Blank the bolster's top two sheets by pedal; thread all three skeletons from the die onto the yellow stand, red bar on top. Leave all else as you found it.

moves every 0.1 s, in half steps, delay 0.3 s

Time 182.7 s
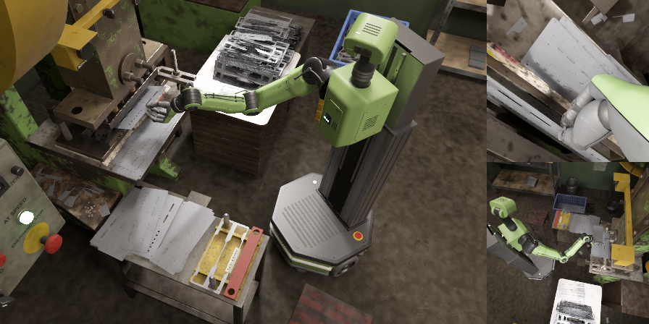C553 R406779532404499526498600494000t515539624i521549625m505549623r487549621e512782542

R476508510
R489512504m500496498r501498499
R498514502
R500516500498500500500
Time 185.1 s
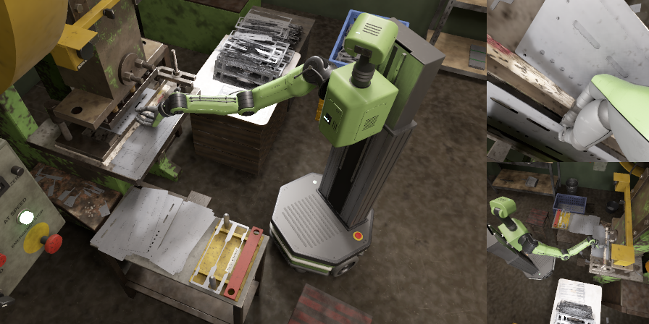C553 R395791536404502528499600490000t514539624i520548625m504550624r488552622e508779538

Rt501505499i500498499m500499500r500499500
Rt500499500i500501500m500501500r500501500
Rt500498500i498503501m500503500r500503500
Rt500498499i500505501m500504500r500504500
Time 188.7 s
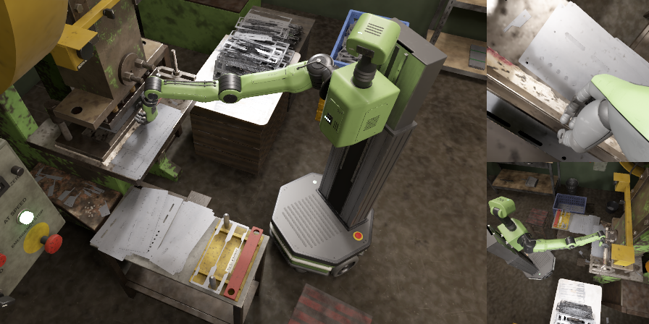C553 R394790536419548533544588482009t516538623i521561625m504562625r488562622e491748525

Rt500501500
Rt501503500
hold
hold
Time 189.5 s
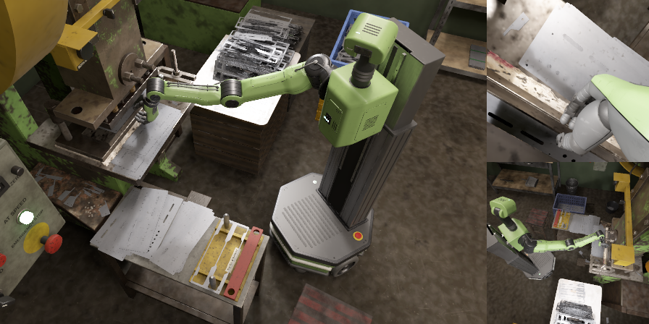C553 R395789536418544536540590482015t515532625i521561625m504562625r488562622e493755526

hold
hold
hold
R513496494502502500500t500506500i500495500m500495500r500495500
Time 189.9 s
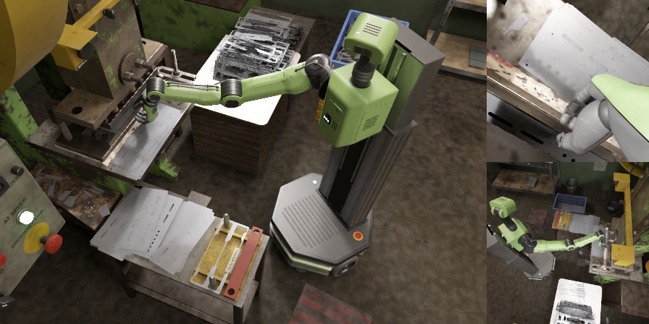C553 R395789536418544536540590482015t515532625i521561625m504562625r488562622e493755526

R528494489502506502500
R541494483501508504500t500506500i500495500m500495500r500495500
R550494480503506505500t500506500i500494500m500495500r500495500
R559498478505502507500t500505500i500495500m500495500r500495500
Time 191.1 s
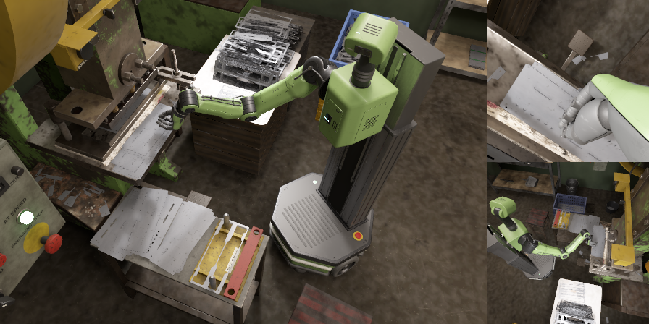C553 R423788526413531537529595488000t514545624i521553626m504552624r488551622e512784535

R566572493500488500500
R547586498500490498500t501504498
R530596503499494494500
R517600505499494494500
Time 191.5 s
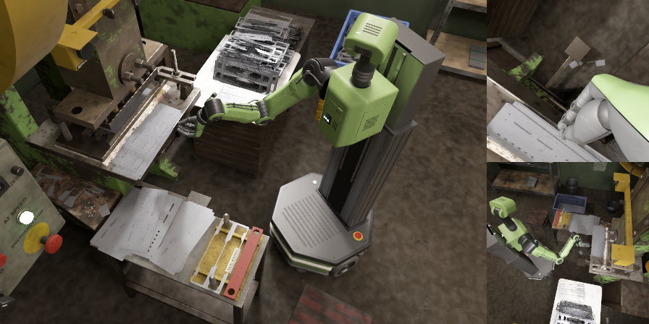C553 R443796522408527530526596492000t514542625i521550625m504551625r488551622e528796542

R509602506499494494500t501505498
R501602508499494496500
R492602511499496496500
R484600513499496496500
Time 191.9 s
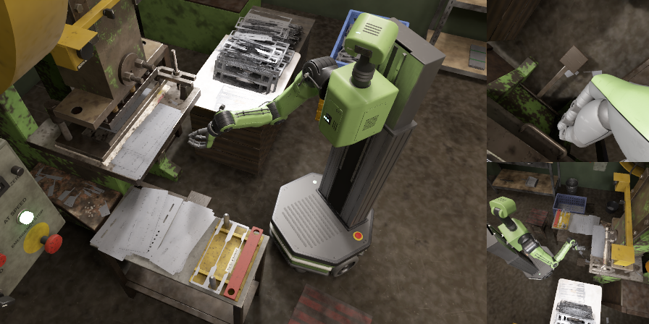C553 R450816522408530524529595493000t514541624i521550626m504551625r488551622e541801547

R479600515
R479600515498496498500
R481598515500496498500i501500499
R487592516500496498500
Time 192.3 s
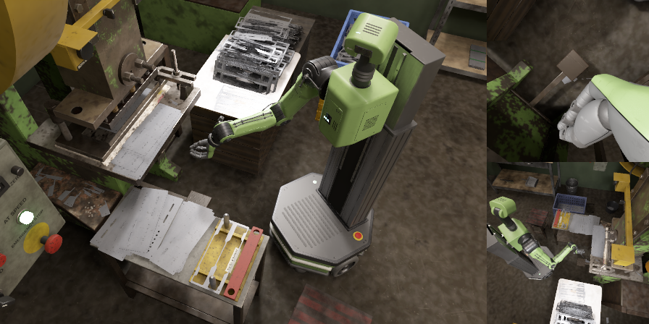C553 R448838525408533521532594493000t514541624i521550626m504551625r488551622e546803547

R493582515500496498500
R500566512t500504498
R503550509500498498500i500501500
R503528505
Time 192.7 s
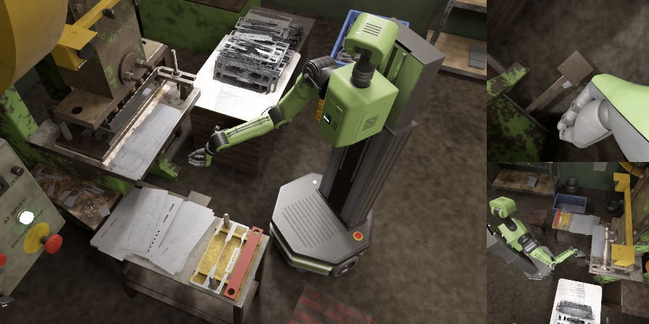C553 R444860529408535518534594494000t514541624i522550625m504551625r488551622e545804544

hold
hold
hold
R500502498
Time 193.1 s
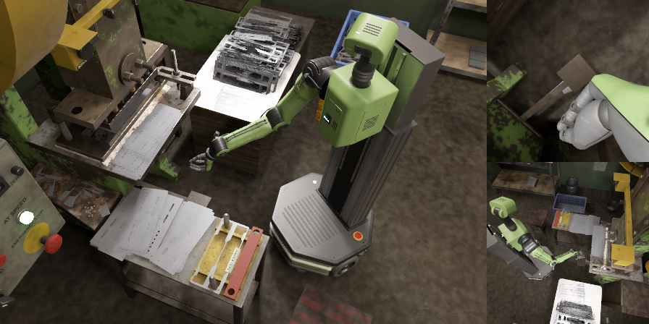C553 R444871531408536517535593494000t514541624i522549625m504551625r488551622e543804541

R500506500e500508500
R500514500e500516500
R500524500e500526500
R500532500e500532500
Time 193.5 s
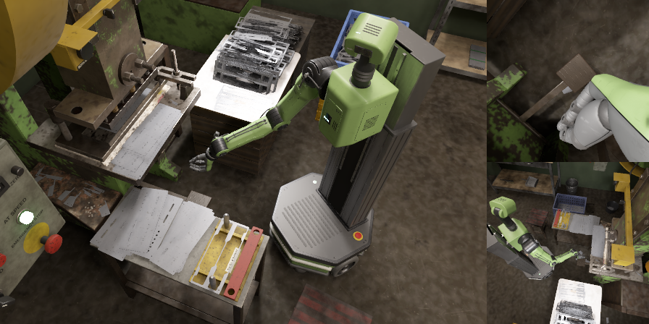C553 R445871531408536516535593494000t514541624i522549625m504551625r488551622e543804541

R500540498e500538500
R500546498e498542498
R500554500e497544495
R500550500e498544498
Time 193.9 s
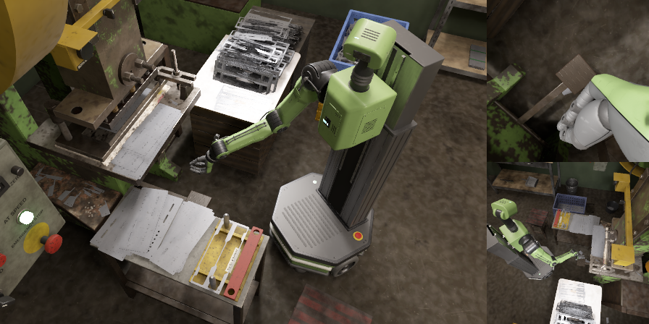C553 R445876531408536517535593494000t514541624i522549625m504551625r488551622e543809541

R500546498e500544498
R500546498e500544498
R500546500i500502500e500544500
R500544500e500544500
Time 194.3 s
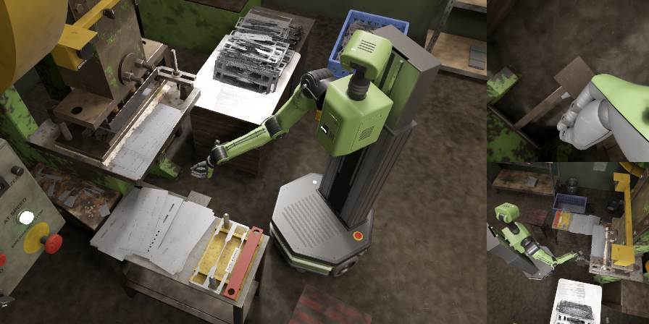C553 R444887531408536516536593494000t514541624i522549625m504551625r488551622e542818540

R500542500e500544500
R500544498e500544500
R500544498e500544500
R500546498e500544500
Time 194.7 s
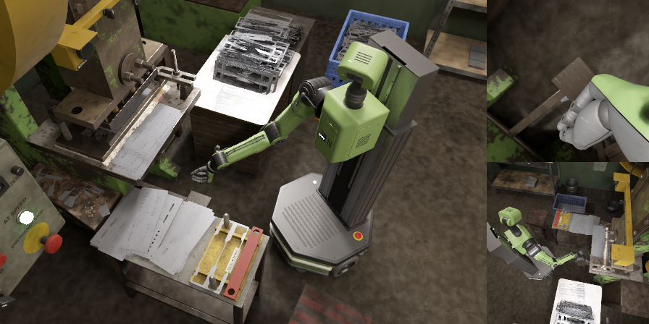C553 R444898531408536516536593494000t514541624i522549625m504551625r488551622e542831540

R500546500e500544500
R500546500e500544500
R500544500e500544500
R500544500e500544500
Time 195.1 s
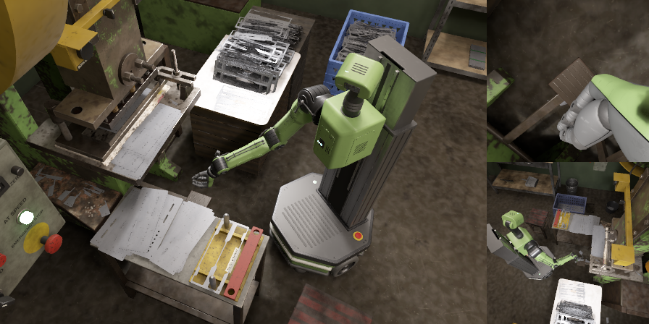C553 R444907531408536516536593494000t514541624i522549625m504551625r488551622e542838540

R500544500e500544500
R500546498e500544500
R500546498e500544500
R500546498i501502500e500544500
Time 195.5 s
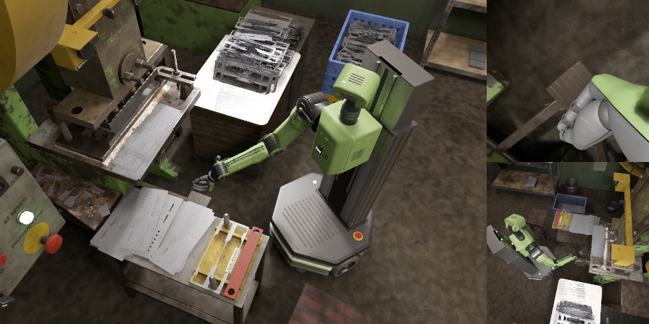C553 R444916531408536516536593494000t514541624i522549625m504551625r488551622e542848540

R500544500e502544500
R500542500e502544500
R502544500t500504499e502544500
R500544500e500544500
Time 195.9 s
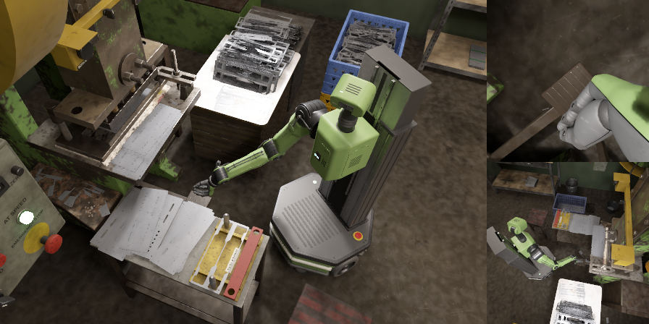C553 R444927531408536516536593494000t514541623i522549625m504551625r488551622e542858540

R500540500e502544502
R500532498i500502500e503544505
R502524500e504532503
R500514500i500502500e500516500
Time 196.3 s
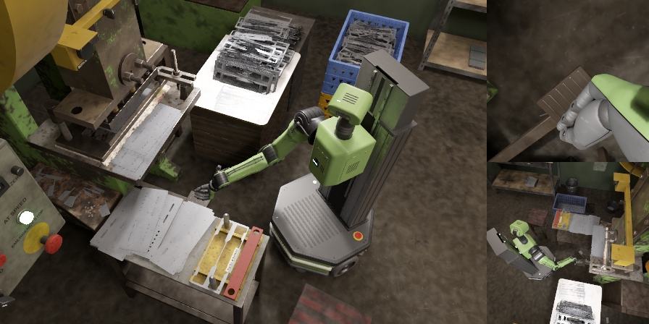C553 R444936531408536516536593494000t513541624i522549625m504551625r488551622e543868540

R500506500
R500504500
hold
hold
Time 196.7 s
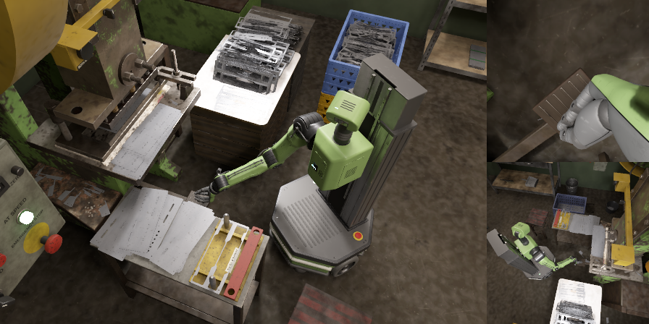C553 R444941531408536517535593494000t513541624i522549625m504551625r488551622e543875541

hold
hold
R498520498500498500500
R498538498498496500500
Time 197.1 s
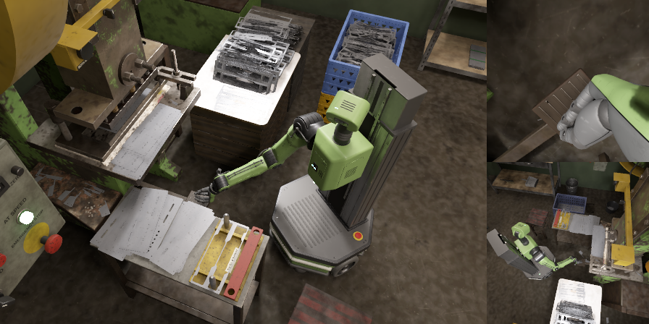C553 R444942531408536517535593494000t513541624i522549625m504551625r488551622e543875541

R496548497498494500500
R496548499500494500500
R494548499500494500500
R499560504500494500500
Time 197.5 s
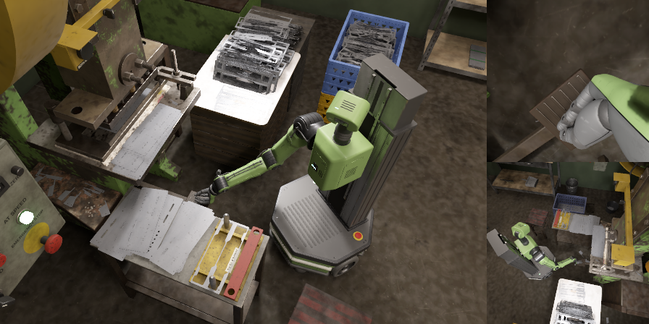C553 R444947531408536515535593494000t513541624i522549625m504551625r488551622e540874538

R501556504500494500500t500506498m499506502
R503550507500496500500t500506498
R507542507t500506498
R510534510498498502500t500506498m499511503
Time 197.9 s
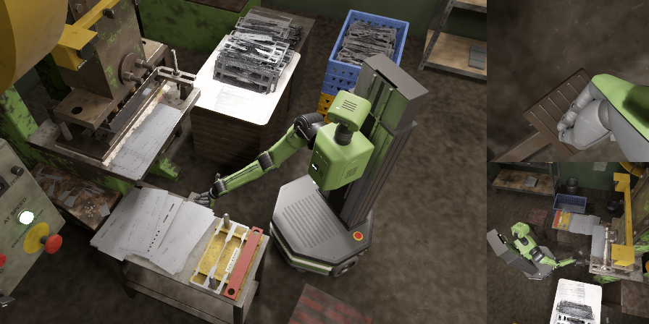C553 R443955530407536511536593496000t514538624i522548625m505544623r488551622e536873533

R510526514
R509522516
Rm498513504
R509514520
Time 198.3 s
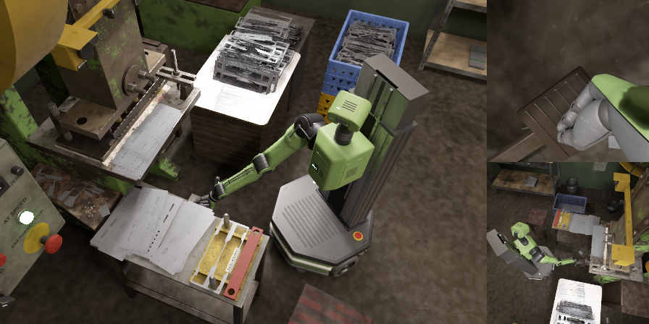C553 R443960528407536508536593497000t515537625i522548625m505540621r488550621e529870528

R506506521500504502500t500506497i500502500
R504496525
R502484525499506504500
R500472526499508504500
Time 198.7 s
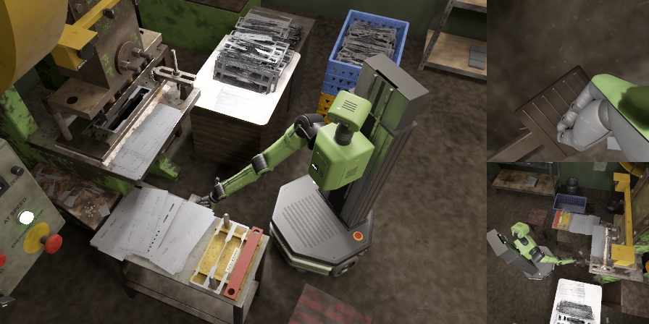C553 R443961527407537507537593497000t515537625i522548625m505539621r488550621e528869527

R504462527499508504500m498514504
R508454526499508504500
R508448526500510502500
R506444525502512502500
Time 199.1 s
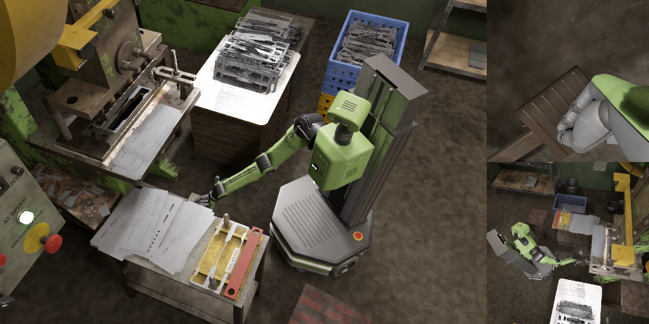C553 R443954527408537510537593496000t516537624i521547625m505540621r488550621e537874533

R497438518501510504500
R502452511m500500501
R501474506500504502500m500499500
Rm501499500
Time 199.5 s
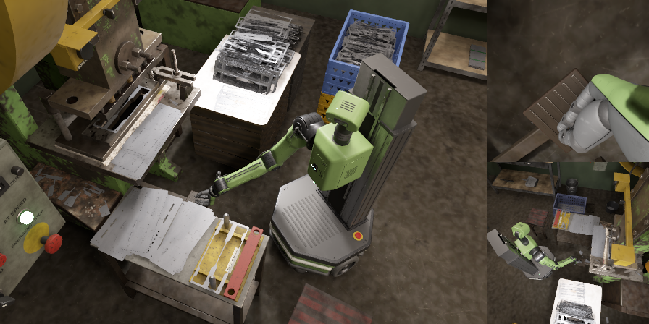C553 R444943530408536516536593493000t514538623i521548625m503553625r488551622e543875540

hold
hold
Rm500499500
R500500500
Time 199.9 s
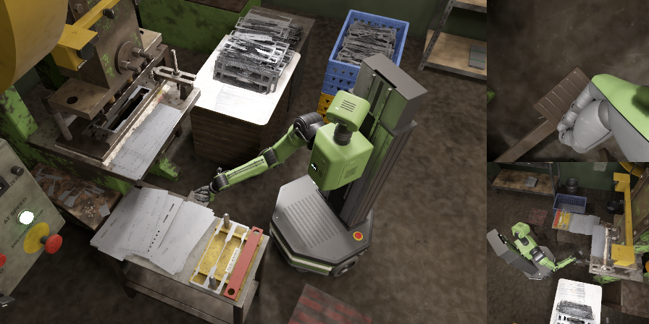C553 R445938531409536519535593492000t514538623i521548625m503552625r488551622e544875542

hold
hold
R500494500
R500486500t501504499e500488500
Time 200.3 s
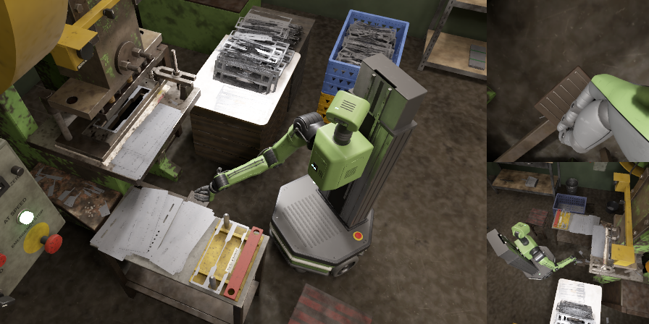C553 R445938531409536519535593492000t514538623i521548625m504552625r488551622e544875542

R500478500e500474500
R500470500e498466498
R500462500e500462500
R500454500e500458502
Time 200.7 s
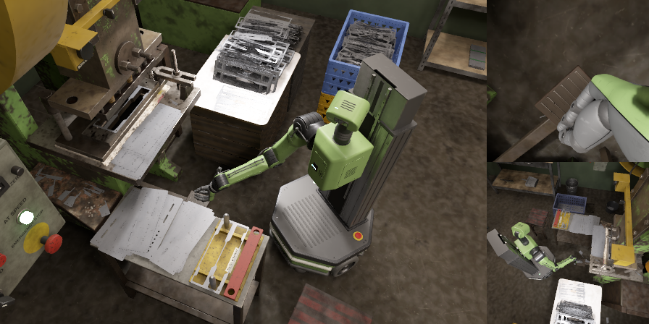C553 R445937531409536519535593492000t514538623i521548625m504551625r488551622e544874542

R500448500e502456502
R500448500e502456502
R500450500e502456502
R500456502e500456500
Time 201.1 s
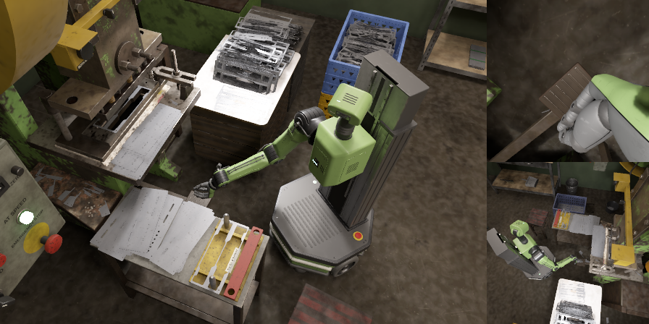C553 R445927531408536519535593492000t514538623i521548625m504551625r488551622e544863542

R500456502e500456500
R500456500e500456500
R500456500e500456500
R500456500e500456500
